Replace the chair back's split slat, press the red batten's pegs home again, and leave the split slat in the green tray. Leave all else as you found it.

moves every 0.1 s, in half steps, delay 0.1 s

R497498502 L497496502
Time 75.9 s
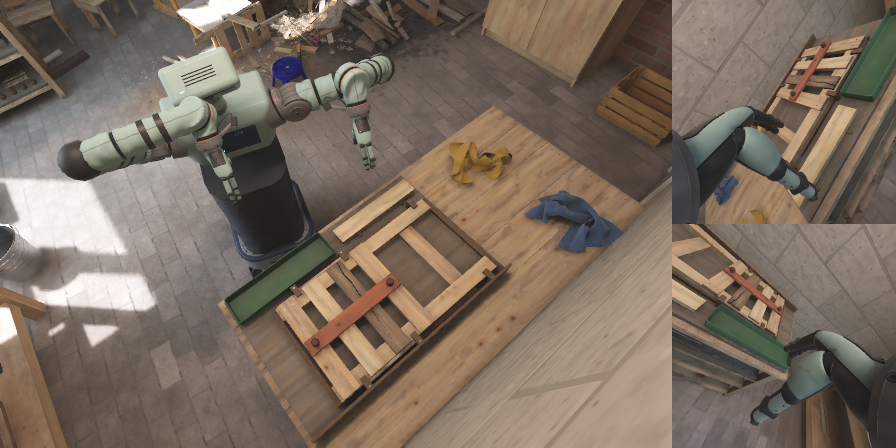C561 R416707397500600500535500406081t513490603i518589604m503590605e340663388 L506712423500600500465500594081t513510603i518411604m503410605e522704505

B503500503
B512499510
B525498520
B536498530
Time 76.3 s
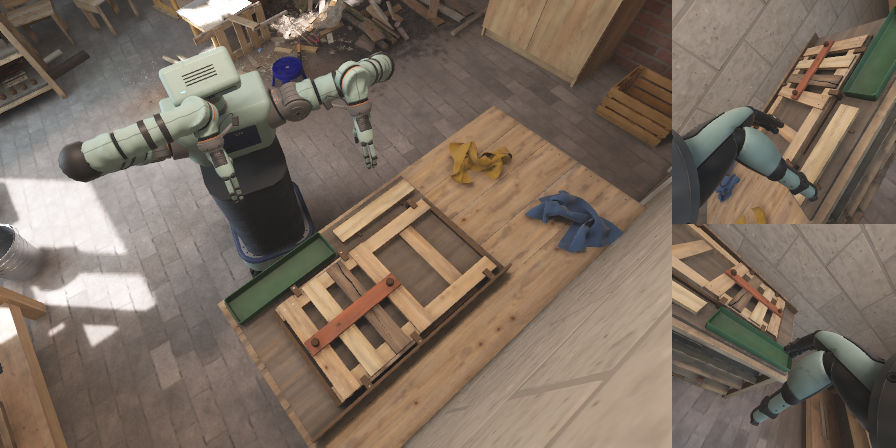C561 R420706395500600499538500408081t513490603i518589604m503590605e345663381 L509711423500600500462500592081t513510603i518411604m503410605e523704504

R502502489 B545498538
B552498543
B556498547
B557497548
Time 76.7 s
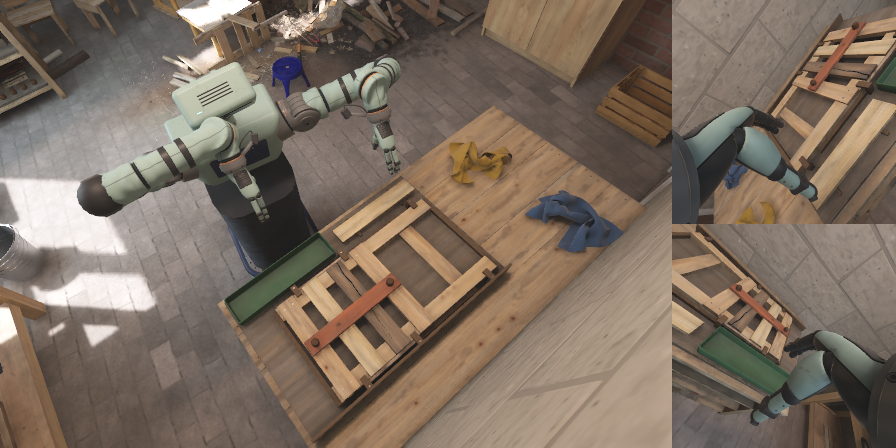C561 R441707377500600500550500413081t513490603i518589604m503590605e368663356 L525712417500600500450500587081t513510603i518411604m503410605e528704501

B556497547
B552498544
B545498538
B537498531
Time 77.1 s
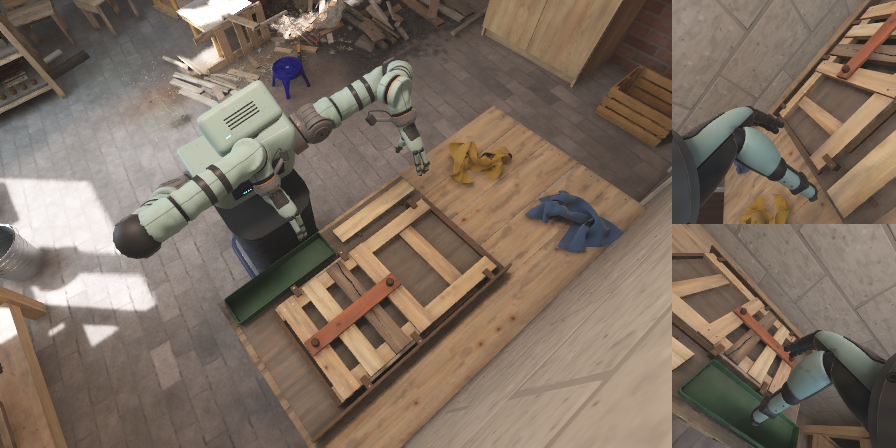C561 R465707364500600500561500421081t513490603i518589604m503590605e394663333 L542712415499600500439499579081t513510603i518411604m503410605e534704498

B527499522
B515499512
hold
hold
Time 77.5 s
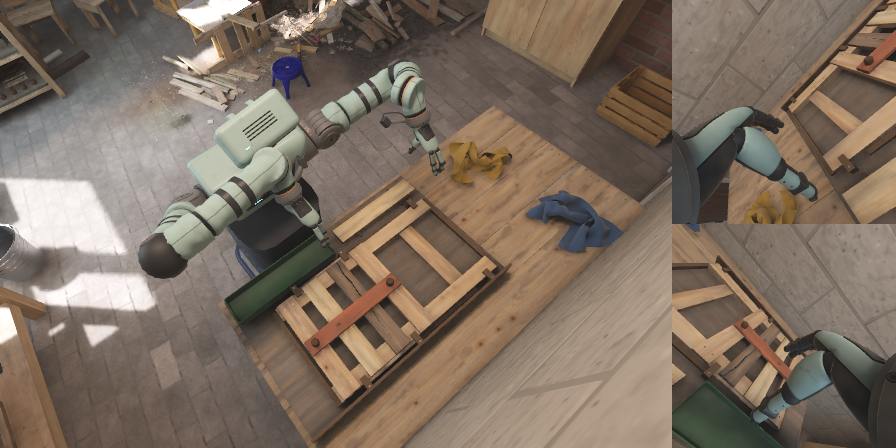C561 R473707361500600500565500424081t513490603i518589604m503590605e403663326 L548712415499600500435500576081t513510603i518411604m503410605e536705498

hold
hold
hold
hold
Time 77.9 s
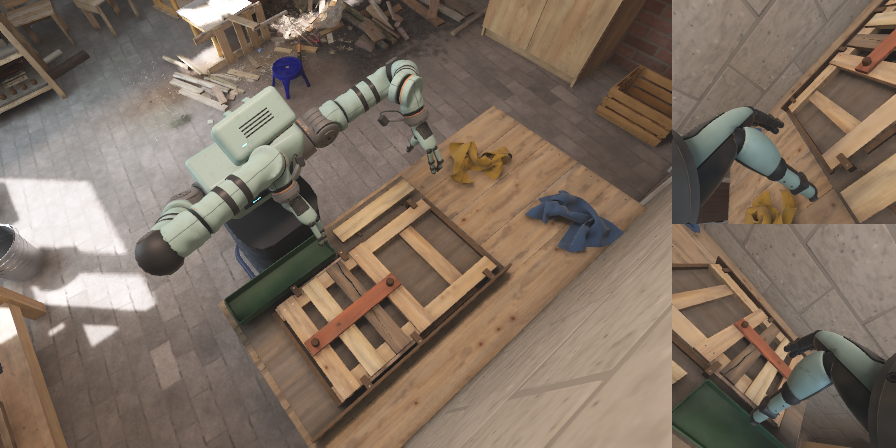C561 R472707361500600500565500424081t513490603i518589604m503590605e403663326 L547712415499600500435500576081t513510603i518411604m503410605e536704498

hold
hold
hold
hold
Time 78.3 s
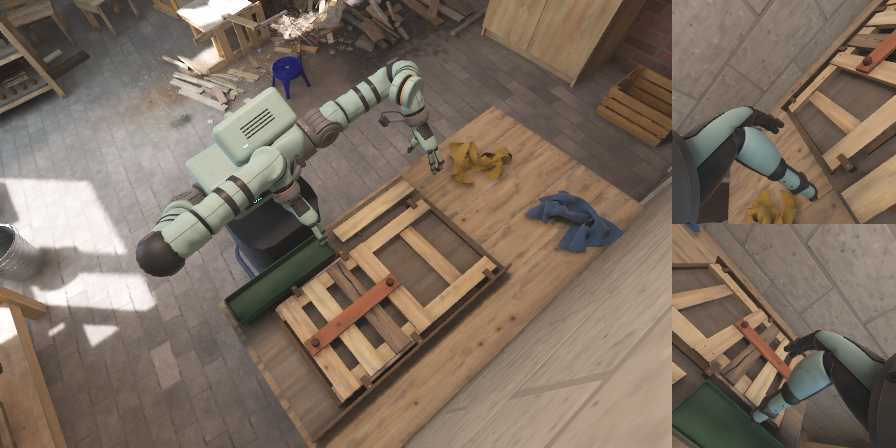C561 R472707361500600500565500424081t513490603i518589604m503590605e403663326 L547712415500600500435500576081t513510603i518411604m503410605e536704498

R497496499 L498494501
R496486501e496488505 L497486502e497484502
R495474503499500498500e491470511 L492474503499500498500e491468508
R493464504e487460513 L492462506e486450512
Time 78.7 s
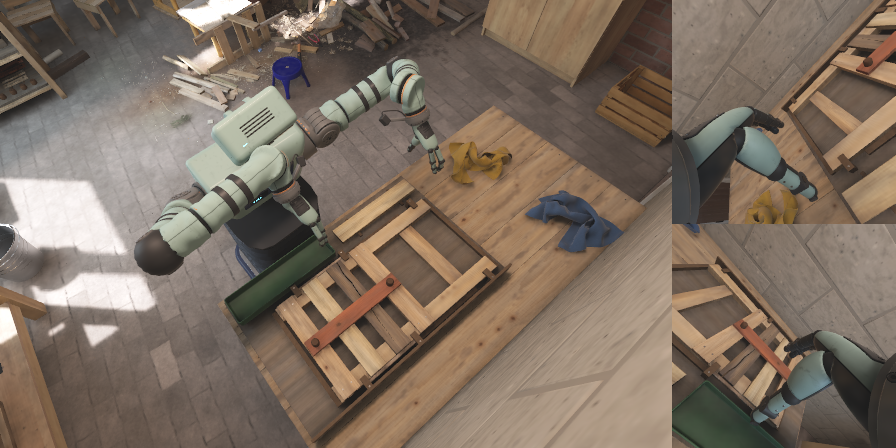C561 R472704361500600500565500424081t513490603i518589604m503590605e402660328 L547709415500600500435500576081t513510603i518411604m503410605e535701498

R493458504e487456513 L493456504e484440513
R494450502e487452516 L497450502e483432511
R497450499e488452515 L497448499e483430511
R499454498e490454514 L497452499e482430512
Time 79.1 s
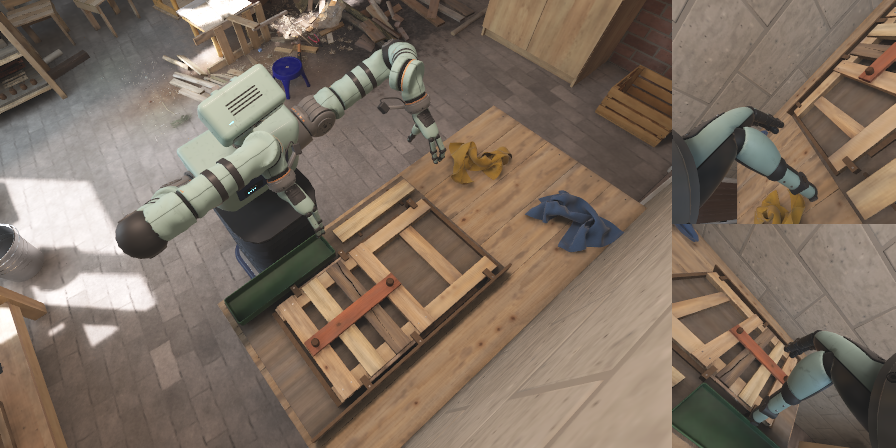C561 R471693362500600499565499424081t513490603i518589604m503590605e398649332 L547698416500600500435500576081t513510603i518411604m503410605e531686501

R497458499e492456513 L496456501e482432512
R497460499499500498500e491458511 L497460502e482434512
R497462499e492460510 L497460502e482434512
R497460499e492460510 L497460499e481432511
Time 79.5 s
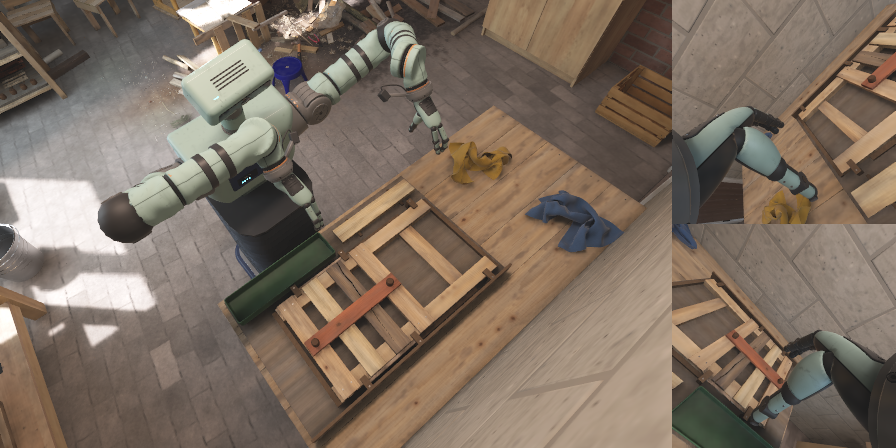C561 R471685362501600499565499424081t513490603i518589604m503590605e396638334 L547689416500600500435500576081t513510603i518411604m503410605e527671503

R497460499e492460510 L497460499e479430509
R497462499e494462509 L497462499e479432509
R497462499e494462509 L496462501e478432507
R497464499e496462508 L496462501e477432506
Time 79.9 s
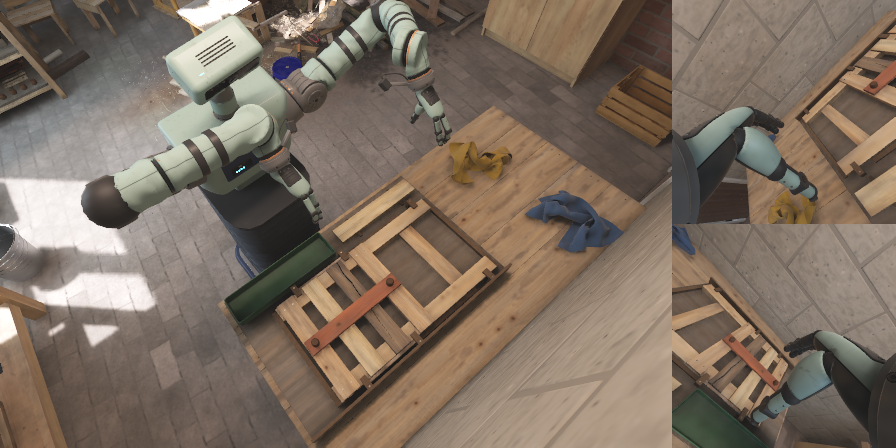C561 R471676362501600499565499424081t513490603i518589604m503590605e394629337 L547681416500600500435500576081t513510603i518411604m503410605e522656505

R497460499500500500500e495460511 L498458501e476426504
R497458499e495460511 L498458501e475424502
R497462499e496462508 L497462499e477428501
R497462499e496462508 L497462499e477430498
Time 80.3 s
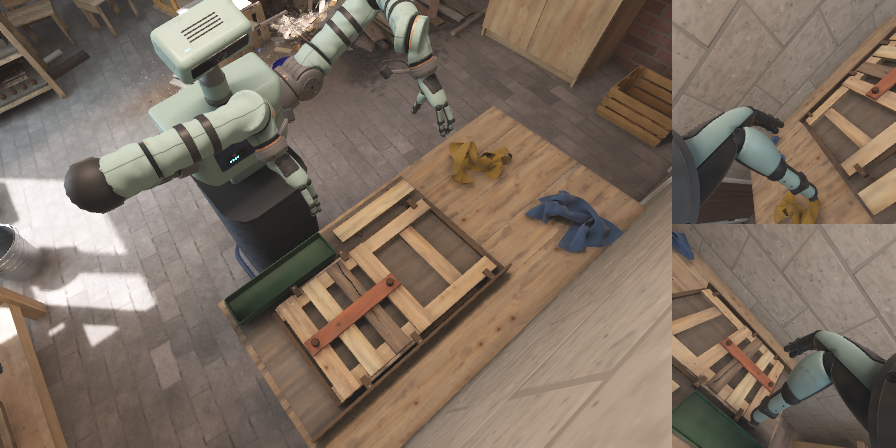C561 R472668362500600499565499424081t513490603i518589604m503590605e393620339 L547673416500600500435500576081t513510603i518411604m503410605e517640506

R497462499e496462508 L497460499e479432497
R497462499e496462508 L497460499e481434496
R497460499e496460508 L497460499e482436495
R497460499e496460508 L497458499500500500500e481436493
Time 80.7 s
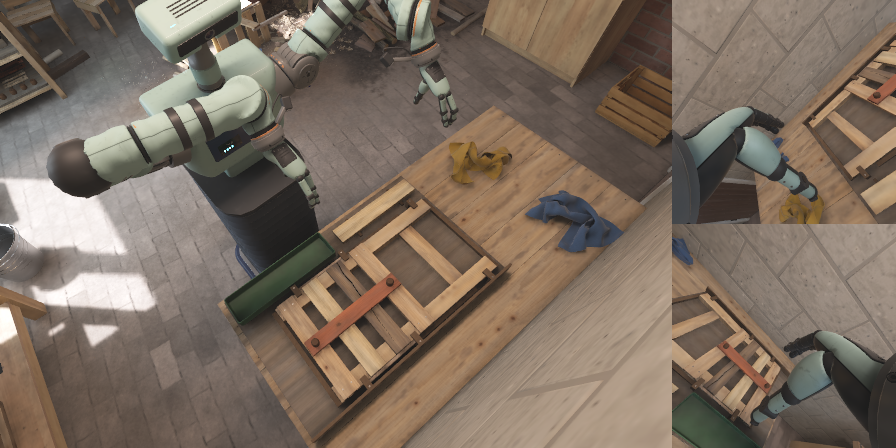C561 R472660361500600499565499424081t513490603i518589604m503590605e391611341 L547664415500600500435500576081t513510603i518411604m503410605e513625505

R497462499501500502500e497462507 L497460499e483438492
R496466498e499464506 L497466499e486442493
R498472497e499464503 L497474499e491448494
R499482498e501474502 L497482499500500500500e494462494
